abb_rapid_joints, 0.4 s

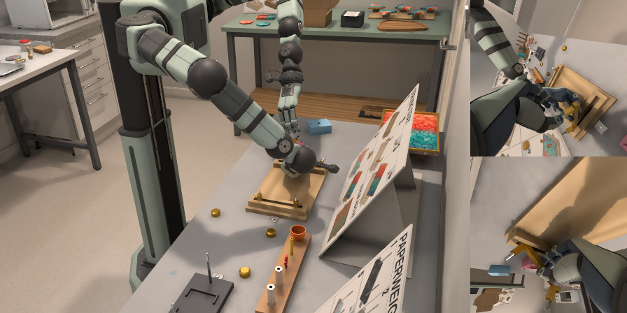R joints 85 30 38 63 -10 -67 93, 486 -115 57, -4 100 -3, -53 -5 -85, 5, tips 12 29 104, 18 47 105, 3 46 106, -11 45 102. L joints 112 4 51 99 14 1 -87, 458 -107 144, 26 0 -97, 1 100 0, 26, tips 12 -20 104, 18 -59 106, 3 -59 105, -11 -59 102. Torso joints 777. Base. Camera 778 -1192 700, -36 79 -49, 92 38 -7
T_ROB_R: MoveAbsJ [84.6,29.9,37.6,62.8,-9.6,-66.9,93.2], vmax, fine, tool0;
T_ROB_R: g_MoveTo 4.9;
T_ROB_R: Set_thumb [12.4,28.6,104.2];
T_ROB_R: Set_index [18.4,46.6,105.2];
T_ROB_R: Set_middle [2.9,45.6,105.6];
T_ROB_R: Set_ring [-11.0,45.0,101.7];
T_ROB_L: MoveAbsJ [111.8,3.7,51.3,98.8,14.1,0.5,-87.3], vmax, fine, tool0;
T_ROB_L: g_MoveTo 26.1;
T_ROB_L: Set_thumb [12.4,-20.1,104.3];
T_ROB_L: Set_index [17.8,-58.9,105.5];
T_ROB_L: Set_middle [3.4,-58.6,105.3];
T_ROB_L: Set_ring [-10.8,-58.9,102.1];
Set_torso [777.1];
Set_base [0.0,0.0,0.0];

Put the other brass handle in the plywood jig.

T_ROB_R: MoveAbsJ [84.4,29.8,37.7,62.4,-9.6,-67.1,93.3], vmax, fine, tool0;
T_ROB_R: g_MoveTo 0.0;
T_ROB_R: Set_thumb [11.4,42.8,99.2];
T_ROB_R: Set_index [17.1,37.8,102.2];
T_ROB_R: Set_middle [3.2,40.2,103.2];
T_ROB_R: Set_ring [-10.9,44.3,101.5];
T_ROB_L: MoveAbsJ [110.8,3.5,50.7,97.9,13.5,0.6,-88.0], vmax, fine, tool0;
T_ROB_L: g_MoveTo 26.0;
T_ROB_L: Set_thumb [12.6,-20.7,104.2];
T_ROB_L: Set_middle [3.5,-58.2,105.2];
T_ROB_L: Set_ring [-10.7,-58.5,102.1];
Set_base [-0.1,-0.1,0.0];
